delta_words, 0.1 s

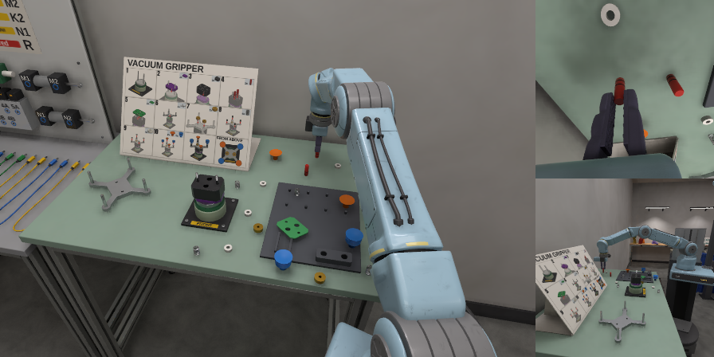R 161 586 890, 0 100 0, -19 0 -98, 11. Base. Camera 651, 1 62 78, 100 -2 0

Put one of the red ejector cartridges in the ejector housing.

R left 27 up 10 near 20 tipaway 0 close 5
